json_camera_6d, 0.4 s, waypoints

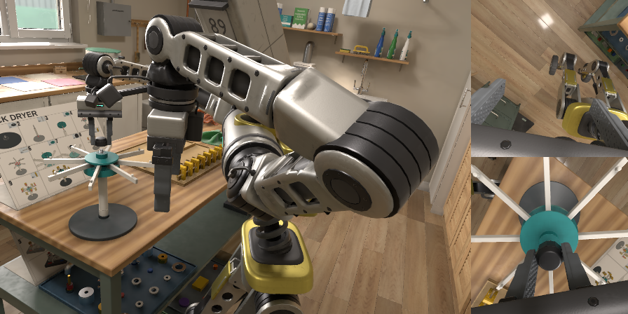R -380 -47 964, -11 92 37, -93 3 -36, 31. L -103 40 523, -11 92 37, -4 -38 93, 110. Base. Camera 631, 11 -92 -37
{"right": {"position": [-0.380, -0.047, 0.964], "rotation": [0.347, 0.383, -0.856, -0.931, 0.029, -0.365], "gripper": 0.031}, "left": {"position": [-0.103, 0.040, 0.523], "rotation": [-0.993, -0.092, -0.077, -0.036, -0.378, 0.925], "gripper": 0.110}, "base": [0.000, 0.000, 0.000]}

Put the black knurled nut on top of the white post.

{"right": {"position": [-0.381, -0.042, 0.965], "rotation": [0.343, 0.387, -0.856, -0.932, 0.028, -0.361], "gripper": 0.021}, "left": {"position": [-0.103, 0.040, 0.523], "rotation": [-0.993, -0.092, -0.077, -0.036, -0.378, 0.925], "gripper": 0.110}, "base": [0.000, 0.000, 0.000]}
